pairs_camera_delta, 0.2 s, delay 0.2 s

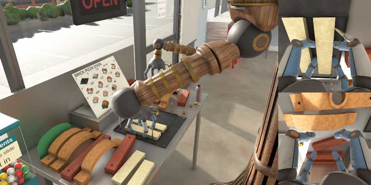R 126 -103 1715, -5 88 48, -97 8 -25, 92, tips 0 -56 179, 56 0 179, 0 56 179, -56 0 179. L 20 223 1295, 6 88 47, 25 44 -86, 75, tips 0 47 179, 48 -1 178, 1 -47 178, -47 1 178. Base. Camera 787, -4 -90 -43

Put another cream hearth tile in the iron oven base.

R: position x=+0 y=+0 z=+0 rotation rx=+0.1 ry=+0.0 rz=+0.0 grip=+1 thumb thumb_x=+0 thumb_y=+0 thumb_z=+0 index index_x=+0 index_y=+0 index_z=+0 middle middle_x=+0 middle_y=+0 middle_z=+0 ring ring_x=+0 ring_y=+0 ring_z=+0 | L: position x=-1 y=+3 z=-2 rotation rx=+0.0 ry=+0.0 rz=+0.1 grip=+3 thumb thumb_x=+0 thumb_y=+2 thumb_z=+0 index index_x=+1 index_y=+0 index_z=+0 middle middle_x=+0 middle_y=-1 middle_z=+0 ring ring_x=-1 ring_y=+0 ring_z=+0 | base forward=+0 left=+0 turn_left=+0.0
